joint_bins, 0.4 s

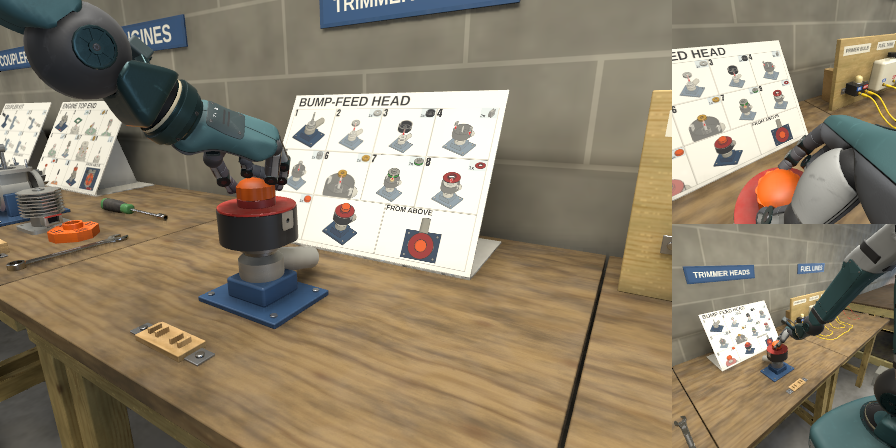R joints -14 3 141 -18 57, 518 150 160, 31 59 -74, 88 -47 0, 26, tips 13 19 124, 16 75 126, 7 45 63. Torso joints 609. Base. Camera 326 -361 263, 50 82 -29, 85 -53 -2

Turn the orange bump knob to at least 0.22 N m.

128 128 128 128 128 94 125 108 130 126 150 131 128 128 129 128 128 128 128
